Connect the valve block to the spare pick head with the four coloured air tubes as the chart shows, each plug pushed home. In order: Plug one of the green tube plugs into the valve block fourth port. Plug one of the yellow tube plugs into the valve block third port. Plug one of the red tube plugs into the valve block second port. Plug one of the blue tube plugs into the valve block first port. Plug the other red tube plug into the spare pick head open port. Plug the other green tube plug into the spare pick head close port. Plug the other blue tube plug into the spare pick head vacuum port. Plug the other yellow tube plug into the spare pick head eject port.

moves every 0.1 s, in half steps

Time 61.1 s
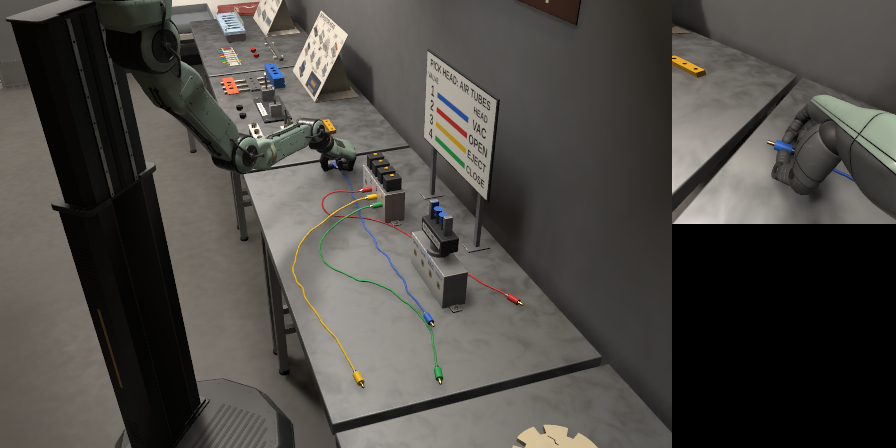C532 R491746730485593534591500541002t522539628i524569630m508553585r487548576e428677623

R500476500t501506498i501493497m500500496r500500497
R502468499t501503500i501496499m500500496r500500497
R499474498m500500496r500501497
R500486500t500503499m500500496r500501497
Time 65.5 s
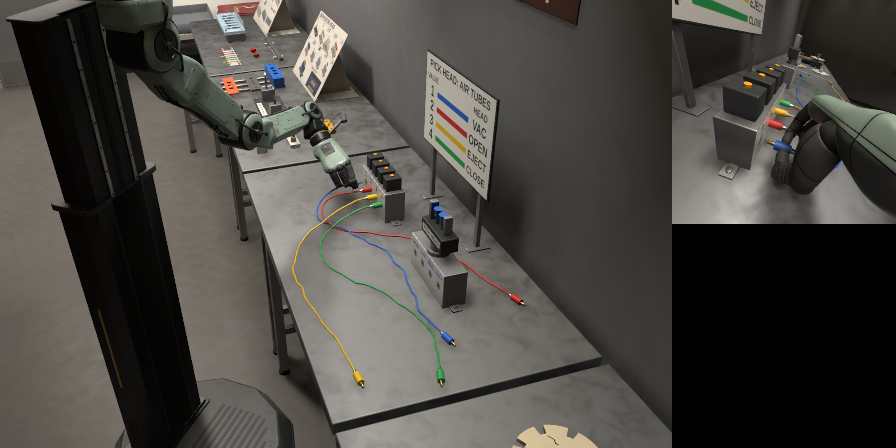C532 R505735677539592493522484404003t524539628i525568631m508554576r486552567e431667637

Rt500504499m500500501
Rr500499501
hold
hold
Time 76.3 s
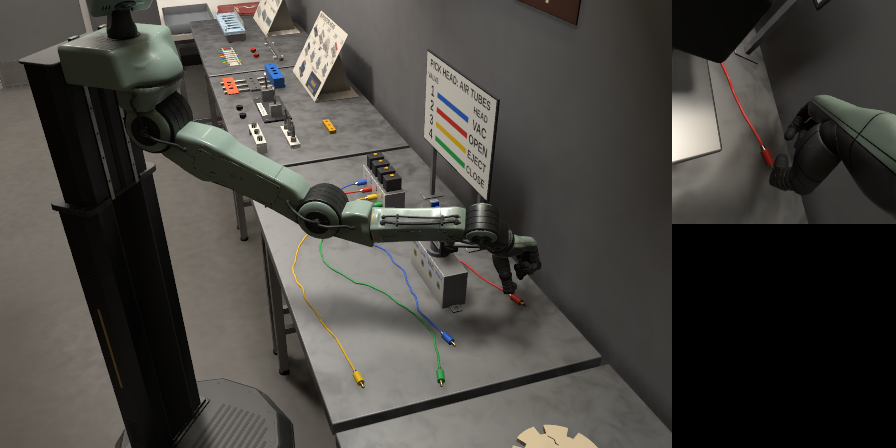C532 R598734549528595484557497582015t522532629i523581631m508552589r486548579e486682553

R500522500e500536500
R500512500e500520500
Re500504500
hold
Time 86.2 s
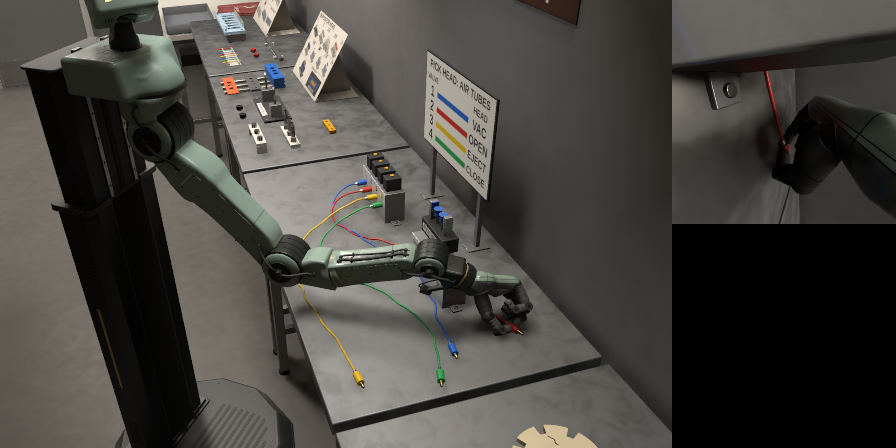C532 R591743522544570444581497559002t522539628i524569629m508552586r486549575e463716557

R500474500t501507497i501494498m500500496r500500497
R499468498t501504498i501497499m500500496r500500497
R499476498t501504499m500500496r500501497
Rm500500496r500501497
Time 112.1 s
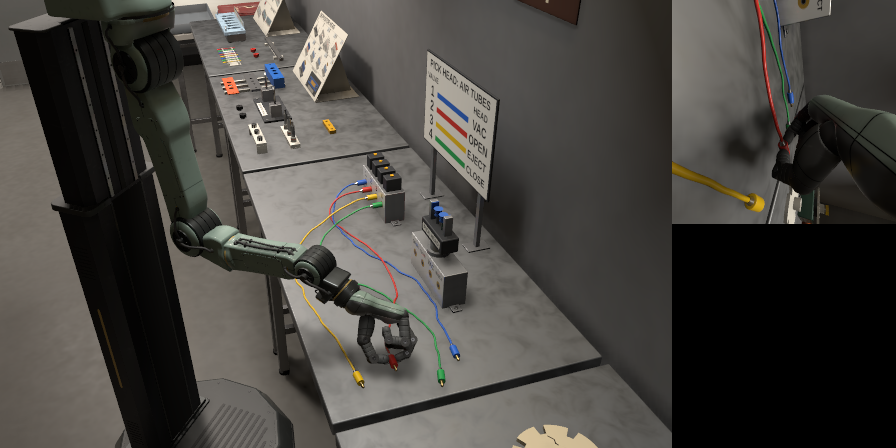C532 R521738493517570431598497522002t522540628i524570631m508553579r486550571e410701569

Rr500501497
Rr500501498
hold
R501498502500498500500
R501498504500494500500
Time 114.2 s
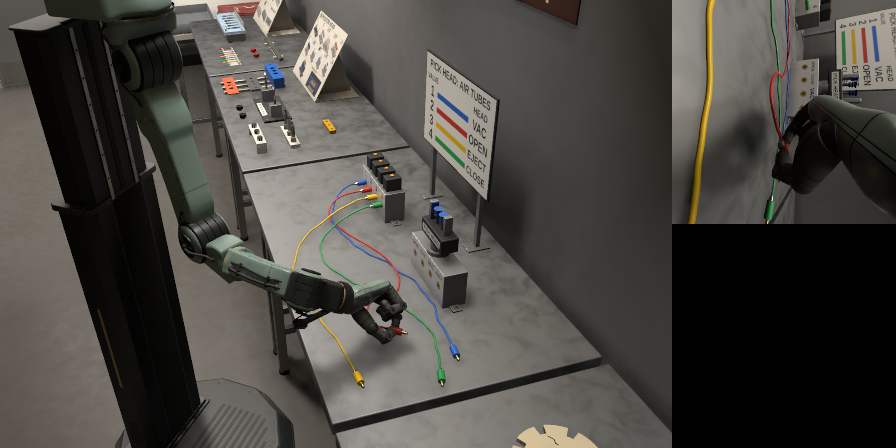C532 R525734514568570478536495593002t523540628i525569631m508554576r486552567e417698557

R497496549507464502500
R498496551507464502500
R498496552506464500500
R499496554508464500500
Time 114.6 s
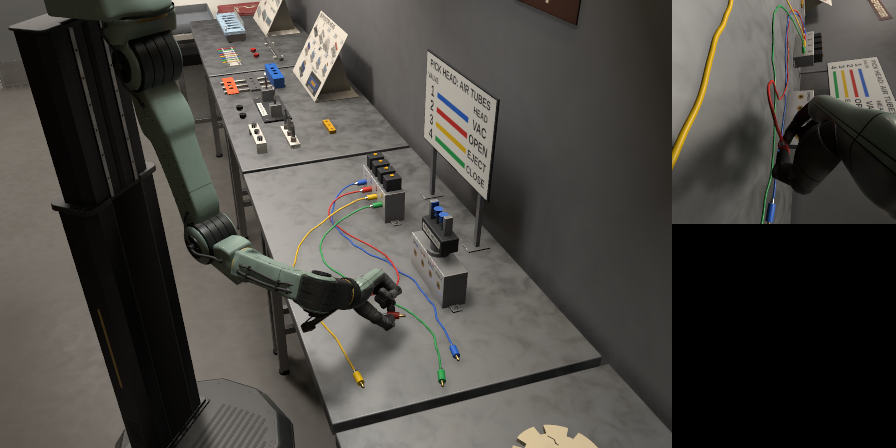C532 R524733527571571500509491599002t522540628i525569631m508554576r486552567e422697554

R500496565509464502500
R501496579509466502500
R503494591509470502500
R504494596509478502500
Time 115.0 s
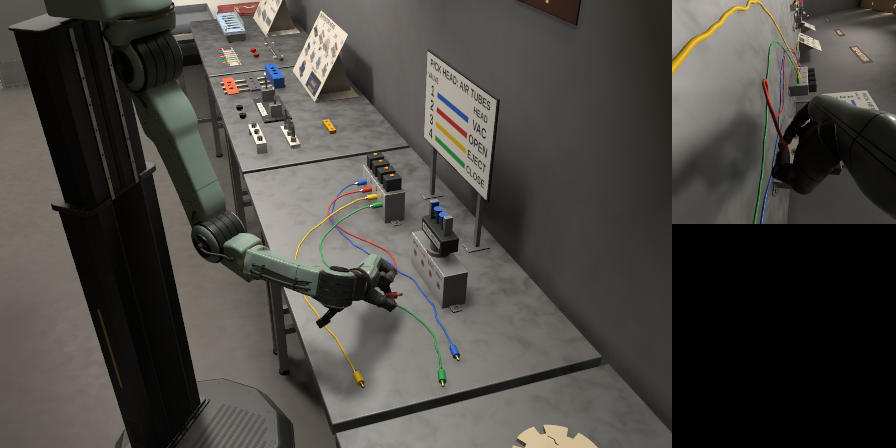C532 R524732544568570522484485598002t522540628i525569631m508554576r486552567e426696554

R506494600509484504500t501508497i501492496
R506494600509490504500t501509497i501491496
R509494597509492502500
R512496594509494502500t501509496
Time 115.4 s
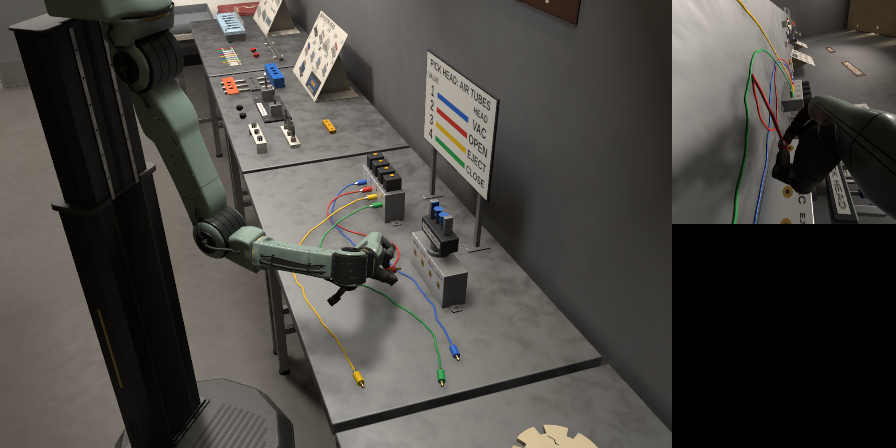C532 R526731567564570532475479595002t522540629i524569631m508554576r486552567e425697561

R519502582509496502500i502491495
R528506563506496500500
R532508541
R531510520
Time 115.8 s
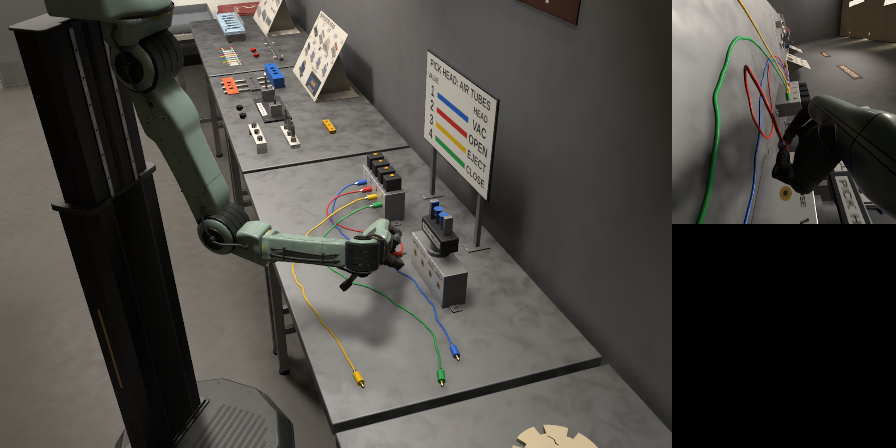C532 R531732582562569537472475593002t522540629i525569631m508554576r486552567e428697564

R521508507
hold
Rt501508497i501492496
R500500500t501505498i501494497m500501499
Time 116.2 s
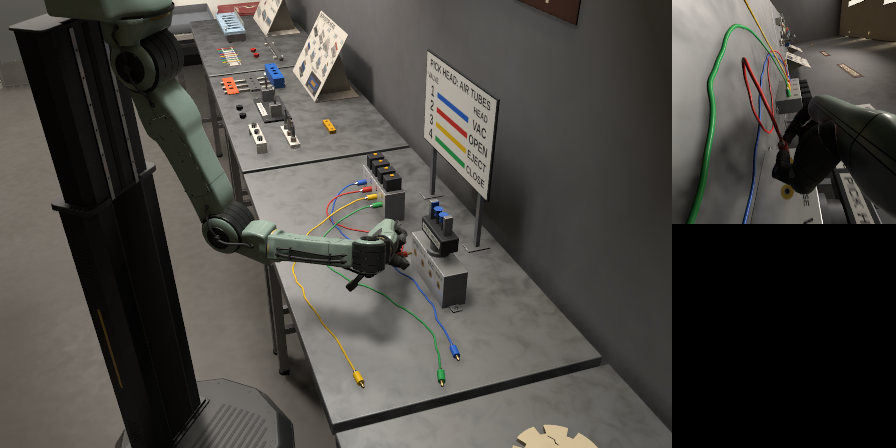C532 R534733583562569537473475593002t522540629i525569631m508554576r486552567e430696564

Rt501504498i501495497m500501500
hold
Rm500500501r500500501
Ri500496498
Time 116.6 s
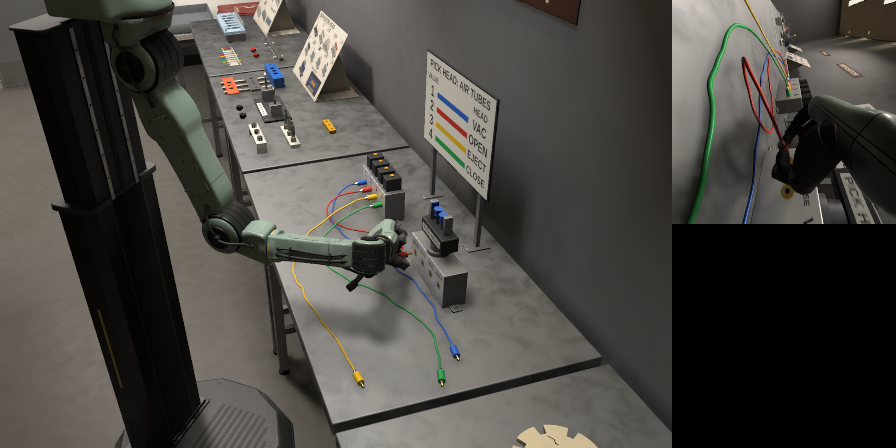C532 R534733583562569537473475593003t523539629i525569631m508554576r486552568e430696564

hold
hold
R500500500501500502500
hold
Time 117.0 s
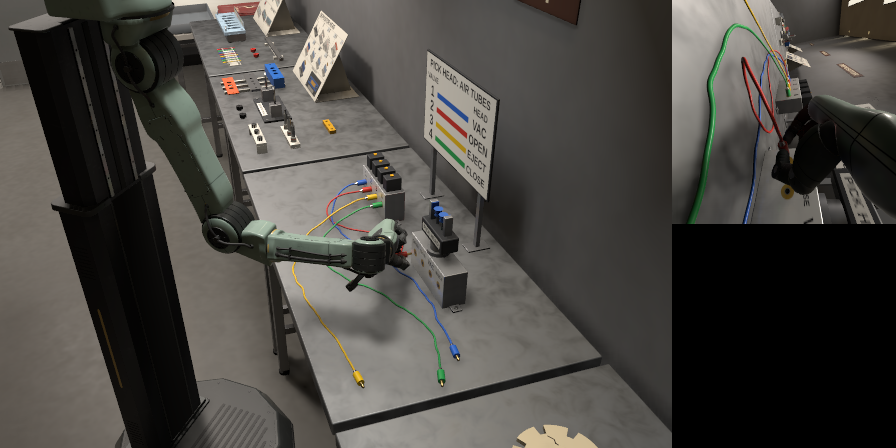C532 R534733583562569537473474593003t523539629i524569631m508554576r486552568e430696564

hold
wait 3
R504498499
R506498500
R507498502
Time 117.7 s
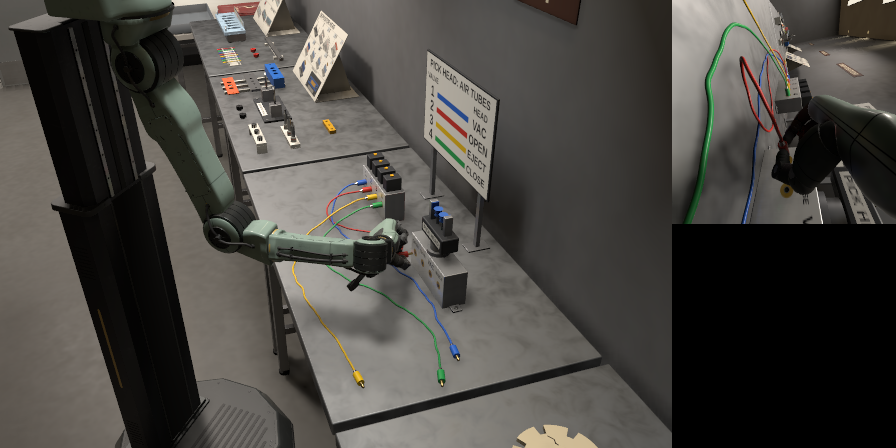C532 R534733583562569537473474593003t523539629i524569631m508554576r486552568e431696564

R507500502
R509500502
R506498500
R506498500
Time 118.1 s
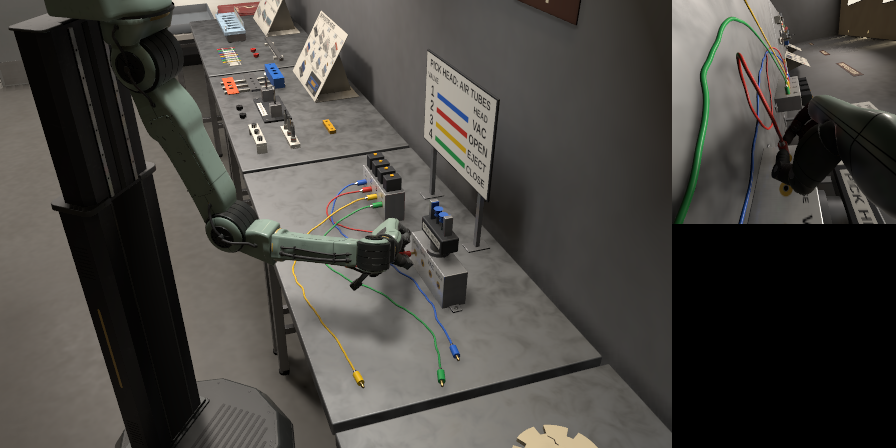C532 R536733583562569537473474593003t523539629i524569631m508554576r486552568e432695564

R504500501
R504500501
R504500501
hold
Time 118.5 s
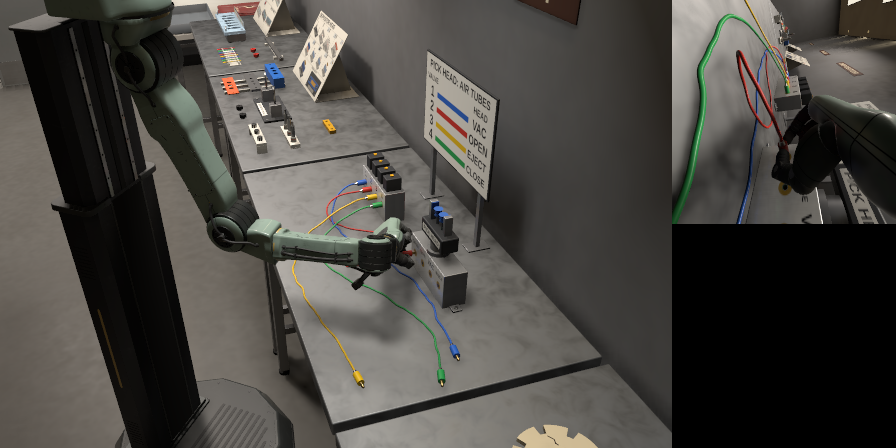C532 R537733584562569537473474593003t523539628i524569631m508554576r486552568e433695563

Ri501495498
Rt500506498i501494497
Rt500507498i501493497r500500499
Rt501509496i502491495
R507500502t502515493i503486492m500499501r500499501
R509500504t502520490i504481488r500500501
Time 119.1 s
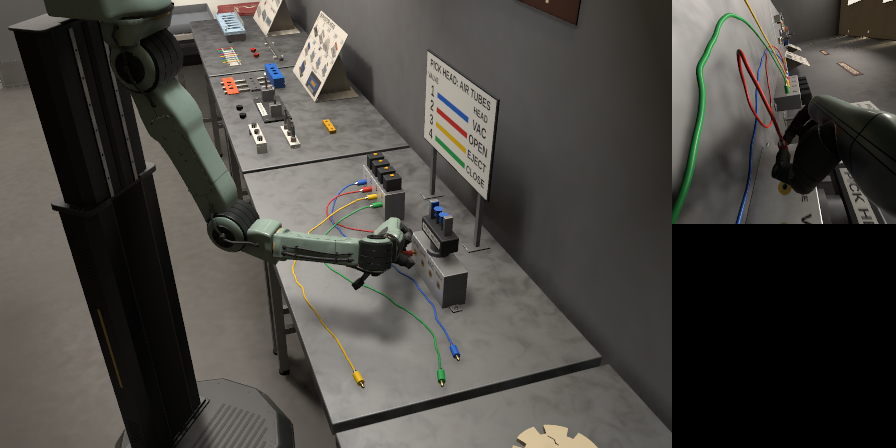C532 R537732584562569537473474593003t523540628i525569631m508554577r486551568e434695563

R511500503m500500499
R511502503r500500499
R509500504r500500499
R511500503
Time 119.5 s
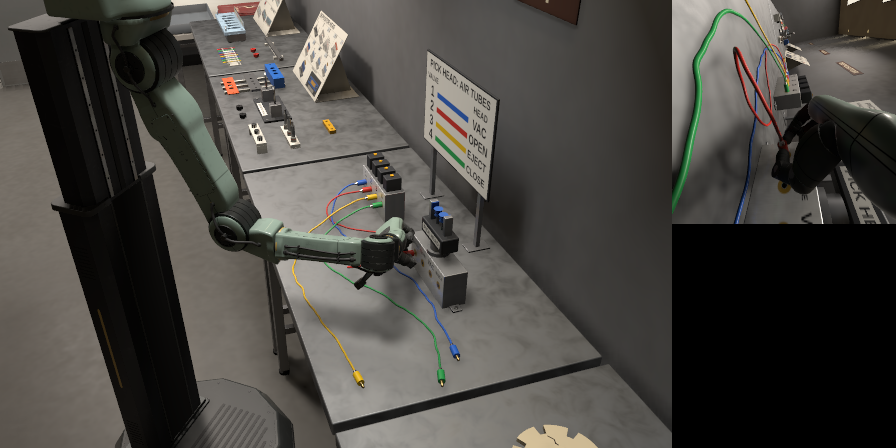C532 R538732584562569537473474593002t523540628i525569631m508554576r486551568e435694563

R514500504
R516500504
R518500505
R520500505
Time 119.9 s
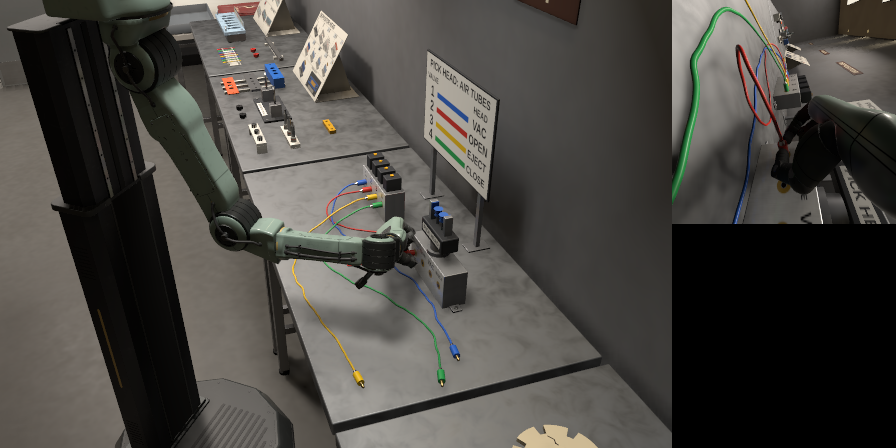C532 R539732584561569538473474593003t524540628i525569630m508554576r486552568e435694563

R520502505
R520502505
hold
hold
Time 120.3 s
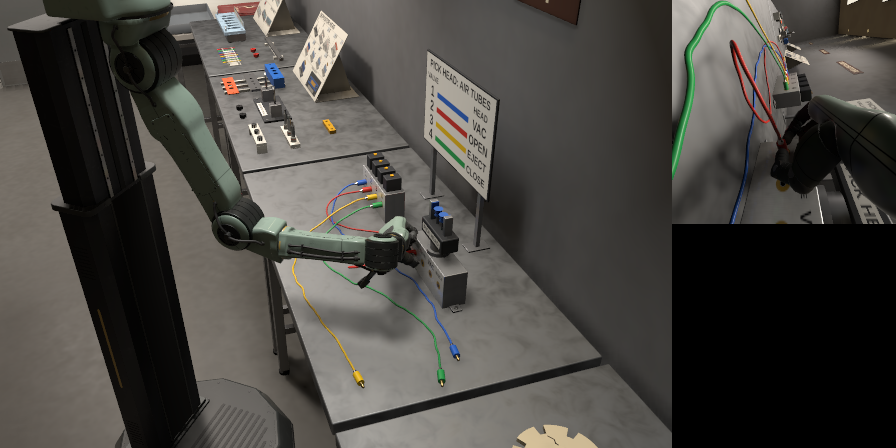C532 R540732585561569538473474593002t524540629i525569630m508554576r486552568e437693563

hold
R504500501t500510495i501490495
R498500499t499500500i500499500
R498500499t500499500i500501500
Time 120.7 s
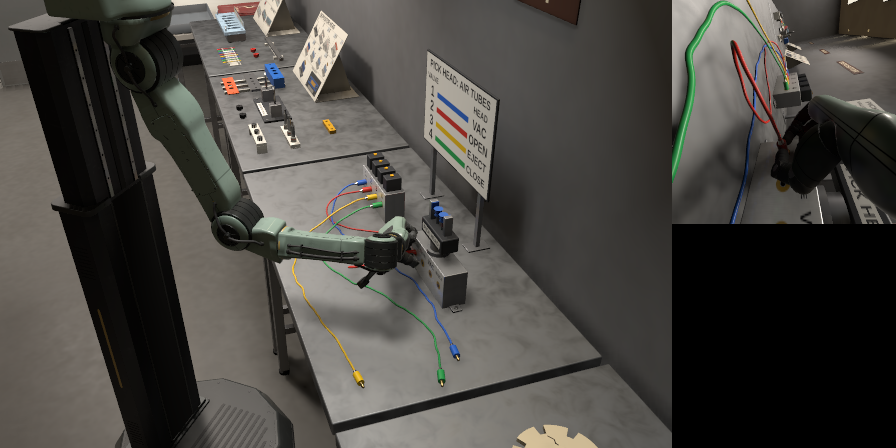C532 R540732585562569537473474593003t524540629i524569631m508554576r486552568e436694563

hold
Rt500499500i500501500
R498498501t500498500i500501500
R496488499t501495500i500505500m500500501r500500501
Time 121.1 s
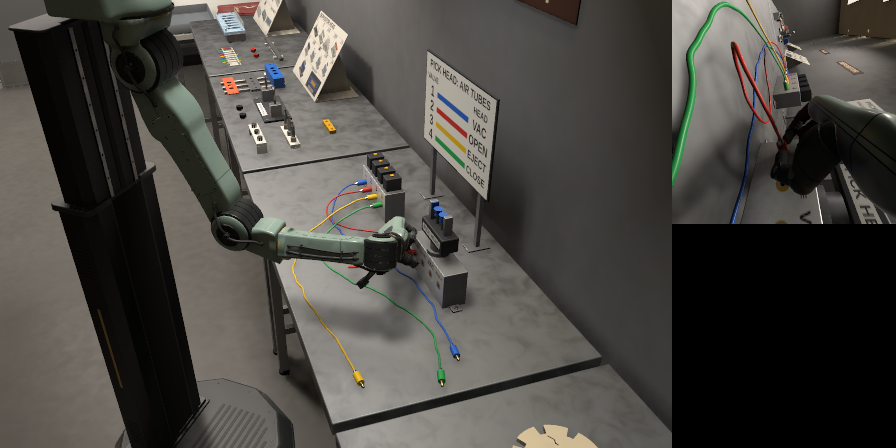C532 R540732584562569537473474593005t524538629i524571631m508554576r486552568e436694563

R488476495t500492501i499510499m500499506r500498505
R478456488500506500500t499495500m500498509r500499506
R471442479498514501500t498498500m500498509r500499506
R477454469496524501500m500500507r500499506
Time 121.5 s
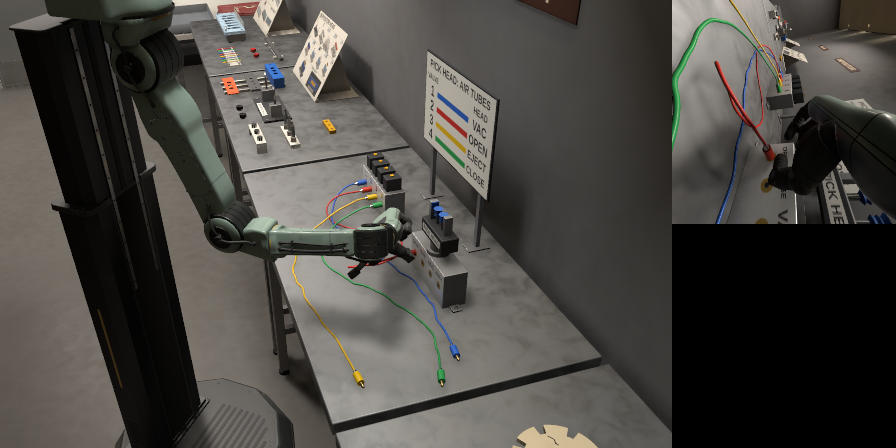C532 R536723581563570533478475594015t523532629i523581630m508552585r486550574e430696564

R489476462496532501500r500498505
R498490455497536503500m500501503r500499504
R502494448497538503500
R505496445495538504500
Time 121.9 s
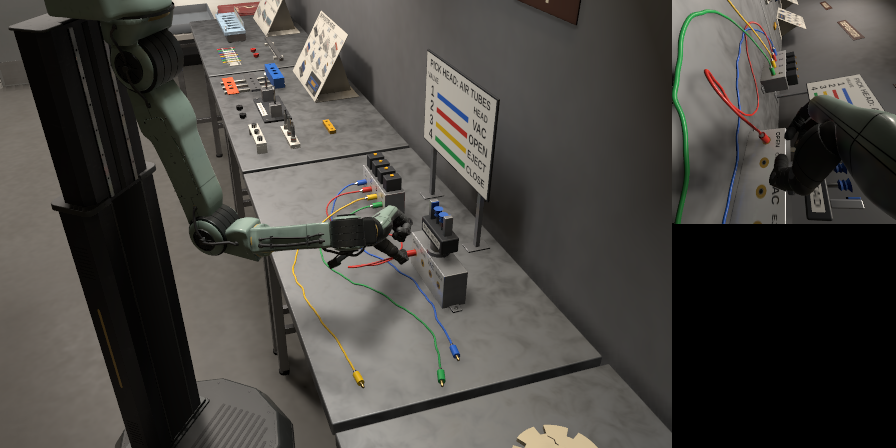C532 R535720571568572513504478597016t522532629i523581630m508553589r486548579e421699566

R508498440494538502500
R509500437494538502500
R509502437495538504500
R511502435494538502500
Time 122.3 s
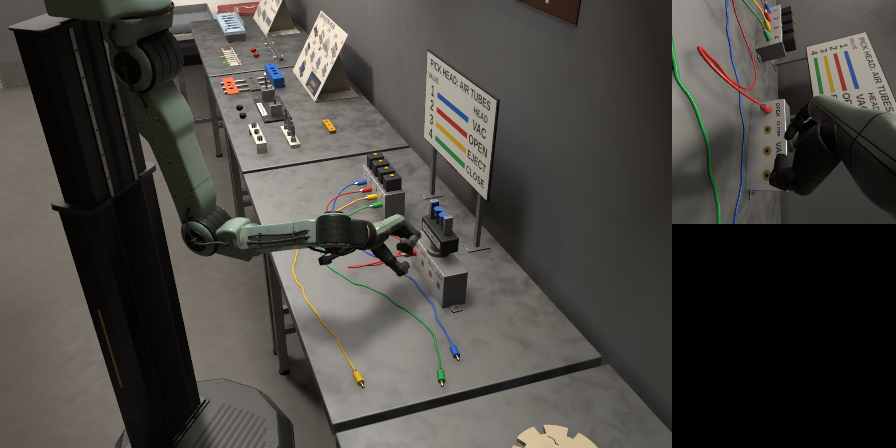C532 R536720556567574491533482593016t522532629i523581630m508553590r486549580e417700567

R512502432494538502500
R512504432495538504500
R512504432495538504500
R511504430492540502500
